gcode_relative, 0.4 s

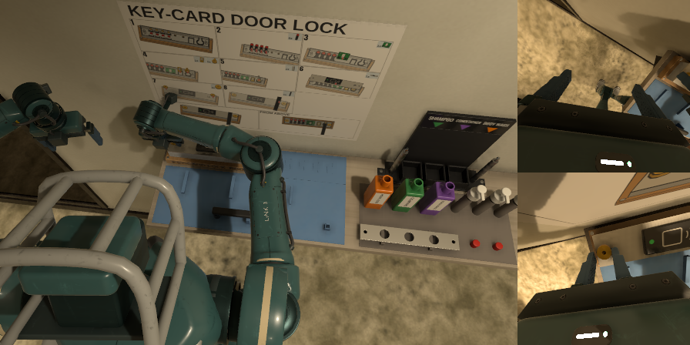R 511 103 73, 25 -1 -97, 0 -100 1, 29. L 427 324 161, 9 2 -100, 25 -97 0, 110. Base. Camera -27 -214 1034, 44 5 -90, 12 -99 0

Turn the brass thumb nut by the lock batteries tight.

T1 G91 G1 X29.8 Y-9.5 Z-0.5 A0.0 B0.0 C0.0 S28.9
M100 (base) -0.1 0.1 0.0
